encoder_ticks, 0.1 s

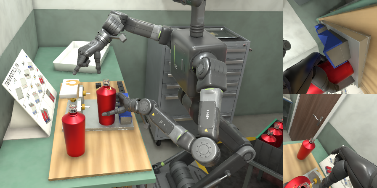R joints 109 16 -84 96 64 -69 58, 521 84 286, 18 10 -98, 86 47 21, 72, tips 15 -12 123, 15 106 124, 6 44 74, -10 40 66, -22 39 59. L joints 23 46 -45 131 17 -30 -53, 448 74 95, 96 -12 -25, 14 99 4, 74, tips 15 1 124, 20 -91 128, 3 -84 126, -12 -88 122, -27 -93 108. Torso joints 251. Base. Camera 554 1194 762, -21 -86 -46, -98 21 5
3285,2227,1087,3141,2781,1264,2709,72,15,-12,123,15,106,124,6,44,74,-10,40,66,-22,39,59,2307,2577,1531,3542,2239,1702,1441,74,15,1,124,20,-91,128,3,-84,126,-12,-88,122,-27,-93,108,251,0,0,2048

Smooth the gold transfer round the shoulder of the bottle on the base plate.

3285,2227,1087,3141,2782,1265,2709,72,15,-12,123,16,106,123,6,44,74,-10,40,66,-22,39,59,2310,2577,1529,3540,2244,1700,1441,74,15,2,125,20,-93,128,4,-86,126,-12,-88,122,-27,-94,108,251,0,0,2048
